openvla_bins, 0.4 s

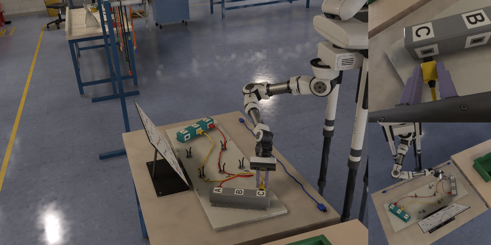R 335 269 1656, -13 90 -41, -97 -4 24, 23. Base. Camera 1080, -8 -89 -46

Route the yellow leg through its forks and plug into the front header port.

125 135 120 128 128 128 0 128 128 128
